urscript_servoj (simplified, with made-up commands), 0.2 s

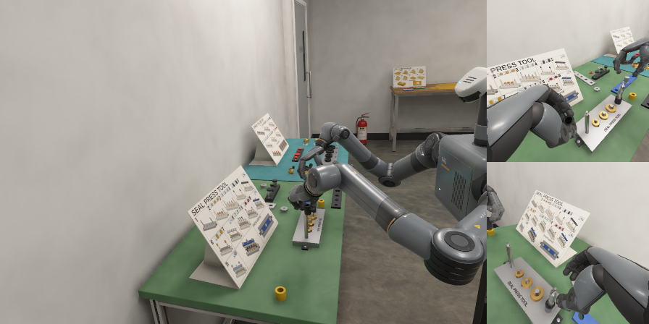R joints 22 41 9 119 61 -94 27, 560 -275 181, -3 36 -93, 99 15 2, 37, tips 16 20 124, 26 74 125, 6 73 125, -13 40 66. L joints 61 58 -46 110 85 -59 42, 587 28 198, -22 -42 -88, -88 47 0, 15, tips 17 -33 123, 25 -64 124, 6 -64 124, -14 -43 57. Torso joints 623. Base. Camera 604 1029 721, 18 -93 -33, -98 -15 -10
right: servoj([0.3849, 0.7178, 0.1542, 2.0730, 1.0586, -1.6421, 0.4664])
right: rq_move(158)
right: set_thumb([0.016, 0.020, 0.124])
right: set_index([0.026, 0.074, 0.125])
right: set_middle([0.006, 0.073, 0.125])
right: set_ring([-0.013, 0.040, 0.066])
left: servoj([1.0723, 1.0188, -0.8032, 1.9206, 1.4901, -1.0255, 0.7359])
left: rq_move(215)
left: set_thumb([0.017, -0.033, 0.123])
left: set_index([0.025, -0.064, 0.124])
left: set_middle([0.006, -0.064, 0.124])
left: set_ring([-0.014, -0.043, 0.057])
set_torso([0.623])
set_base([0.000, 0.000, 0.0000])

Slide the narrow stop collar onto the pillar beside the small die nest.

right: servoj([0.4014, 0.7986, 0.1276, 2.0426, 0.9816, -1.6528, 0.4363])
right: rq_move(157)
right: set_ring([-0.013, 0.041, 0.066])
left: servoj([1.1544, 0.8772, -0.8323, 1.7984, 1.5275, -1.0654, 0.6383])
left: rq_move(255)
left: set_thumb([0.021, -0.057, 0.113])
left: set_index([0.024, -0.050, 0.119])
left: set_middle([0.006, -0.051, 0.119])
left: set_ring([-0.013, -0.042, 0.057])
set_base([0.000, 0.000, 0.0003])
